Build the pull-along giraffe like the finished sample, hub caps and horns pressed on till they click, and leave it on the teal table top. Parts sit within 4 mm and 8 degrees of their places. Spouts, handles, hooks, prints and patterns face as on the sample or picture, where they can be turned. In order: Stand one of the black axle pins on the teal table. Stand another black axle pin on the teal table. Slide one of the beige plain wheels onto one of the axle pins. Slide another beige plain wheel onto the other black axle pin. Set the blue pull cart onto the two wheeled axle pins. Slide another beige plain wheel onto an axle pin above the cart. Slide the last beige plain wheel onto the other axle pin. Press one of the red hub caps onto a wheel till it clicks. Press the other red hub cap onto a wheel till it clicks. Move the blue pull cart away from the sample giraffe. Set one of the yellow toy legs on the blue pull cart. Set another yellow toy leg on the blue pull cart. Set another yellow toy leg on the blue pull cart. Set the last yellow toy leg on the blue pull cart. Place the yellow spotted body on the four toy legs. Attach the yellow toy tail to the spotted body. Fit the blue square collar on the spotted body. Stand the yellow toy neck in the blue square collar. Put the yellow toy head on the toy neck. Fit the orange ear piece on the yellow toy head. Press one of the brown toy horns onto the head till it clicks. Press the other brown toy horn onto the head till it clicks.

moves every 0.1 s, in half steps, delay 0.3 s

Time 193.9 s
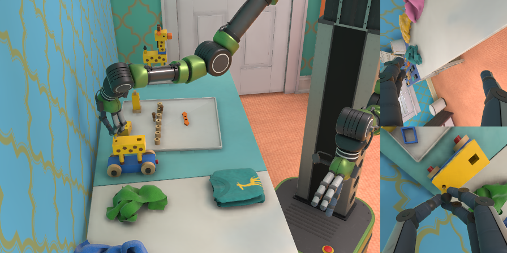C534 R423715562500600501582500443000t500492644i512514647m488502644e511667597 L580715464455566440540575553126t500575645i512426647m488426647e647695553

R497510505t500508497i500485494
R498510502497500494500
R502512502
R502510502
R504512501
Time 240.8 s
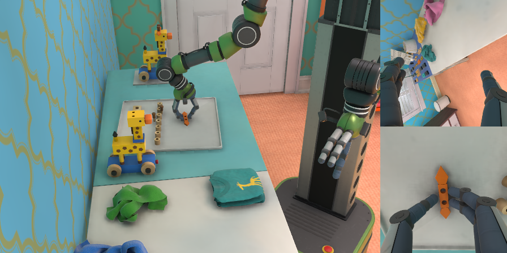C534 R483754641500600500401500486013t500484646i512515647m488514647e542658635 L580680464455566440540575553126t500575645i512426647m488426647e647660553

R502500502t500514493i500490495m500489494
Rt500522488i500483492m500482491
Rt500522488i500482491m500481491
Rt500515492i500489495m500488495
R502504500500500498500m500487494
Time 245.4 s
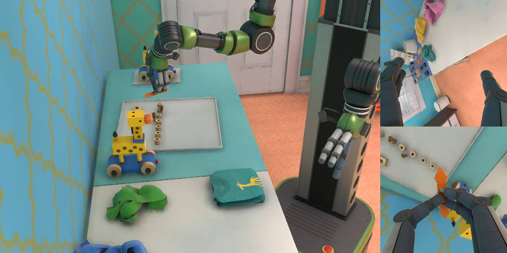C534 R459695595492600497567503426001t500491643i512509644m488509645e549659623 L580680464455566440540575553126t500575645i512426647m488426647e647660553

R474482449504452497500
R476486451504452497500
R476486451502454498500
R475488451502454498500
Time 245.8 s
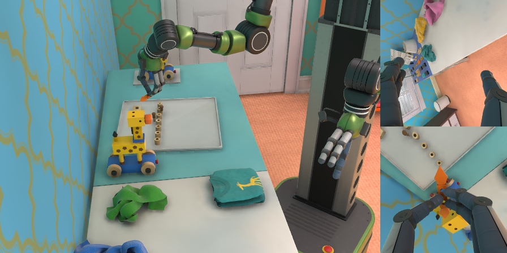C534 R455692586495600498586503448001t500491643i512509644m488509645e545658620 L580680464455566440540575553126t500575645i512426647m488426647e647660553

R474488449502452498500
R474490447502452498500
R474492447502454498500
R471494444502460498500
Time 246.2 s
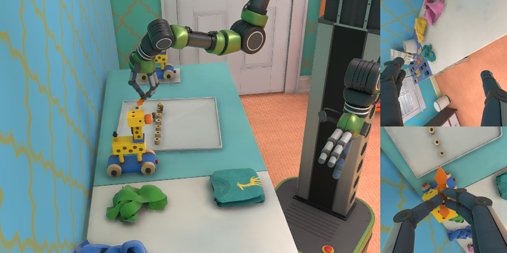C534 R450690578497600499597502475001t500491643i512509644m488509645e540656616 L580680464455566440540575553126t500575645i512426647m488426647e647660553

R473500443502468498500
R479506457500480498500
R488512473500490500500
R497514490
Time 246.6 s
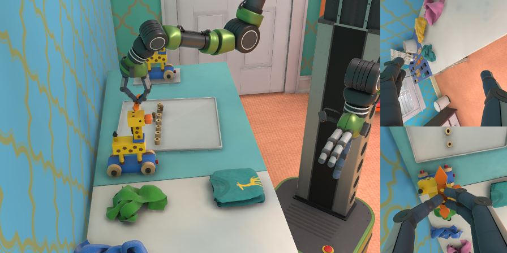C534 R444689567500600501600500503001t500491643i512509644m488509645e534652612 L580680464455566440540575553126t500575645i512426647m488426647e647660553

R500512498
hold
hold
hold
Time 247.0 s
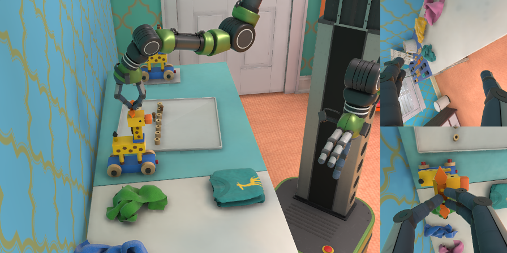C534 R442691563500600501600500508001t500491643i512509644m488509645e532651610 L580680464455566440540575553126t500575645i512426647m488426647e647660553

hold
R505506503
R505512507500498500500
R505514507
R503510506
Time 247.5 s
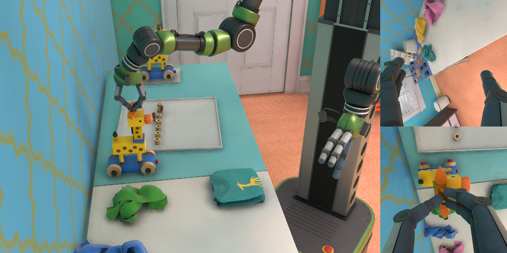C534 R442693563500600501600500508001t500491643i512509644m488509645e532651610 L580680464455566440540575553126t500575645i512426647m488426647e647660553

R503508504
R502506502
hold
hold
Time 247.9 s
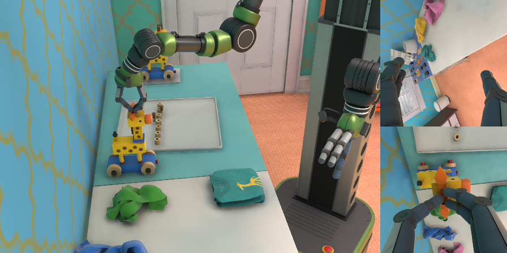C534 R443695564500600501600500509001t500491643i512509644m488509645e533652611 L580680464455566440540575553126t500575645i512426647m488426647e647660553

hold
Rt500517491
Rt500511495i500493497m500492496
R502496502t500498500i500504500m500503500
R502494502t500488503i500512502m500512502
R502484502t500486503i500513502m500513502
R503472504
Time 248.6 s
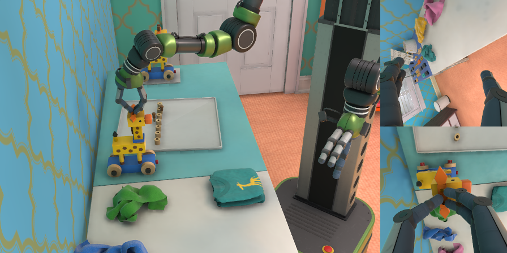C534 R443696564500600501600500509001t500491643i512509645m488509645e533652611 L580680464455566440540575553126t500575645i512426647m488426647e647660553

R503466520i500504501
R504468540500502500500t500500501i500500501m500501500
R507476574500508500500t500501500i500499500m500499500
R511484601500512500500
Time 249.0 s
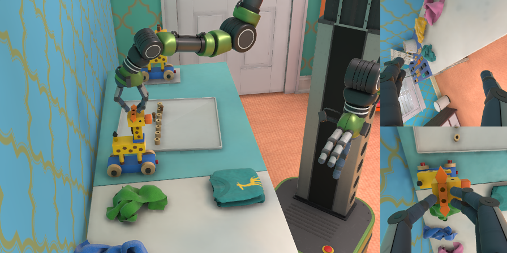C534 R443693564500600501600500509026t500478645i512521646m488521647e533652611 L580680464455566440540575553126t500575645i512426647m488426647e647660553

R512494624500516500500
R514506633500518500500
R512520636500518498500
R512532634500518498500
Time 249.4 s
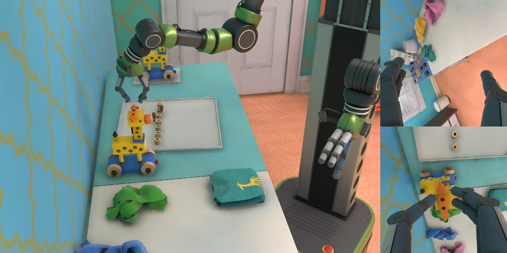C534 R444689577500600501600500504025t500479646i512520647m488521647e537655618 L580680464455566440540575553126t500575645i512426647m488426647e647660553

R511544630500518500500
R513554626500520500500
R513566617500520500500
R513574611500518500500
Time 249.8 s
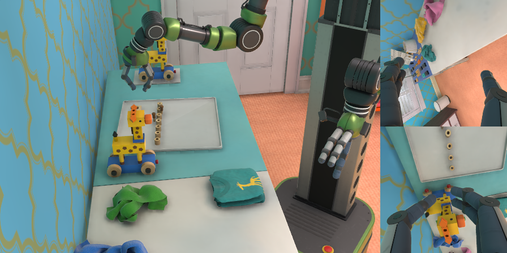C534 R445693601501600500600499493024t500479646i512520646m488520647e543658626 L580680464455566440540575553126t500575645i512426647m488426647e647660553

R511586601502518502500
R510592594502518502500
R510602581500518502500
R508608570500518500500
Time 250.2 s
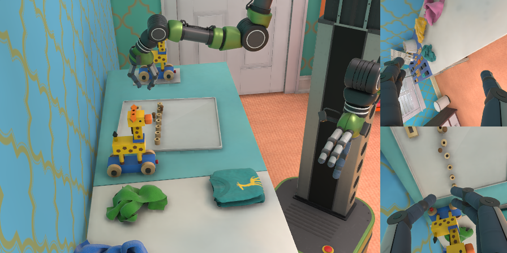C534 R447705621501600499598499482024t500479646i512520646m488520647e549660632 L580680464455566440540575553126t500575645i512426647m488426647e647660553

R506610554500516500500
R506608538500514500500
R503590522500510502500
R504570512
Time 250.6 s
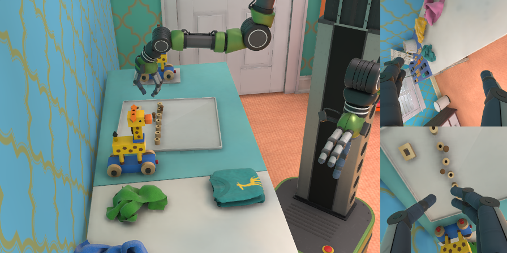C534 R448723635501600500596499471024t500479646i512520646m488520647e551660634 L580680464455566440540575553126t500575645i512426647m488426647e647660553

R503540504
hold
hold
hold
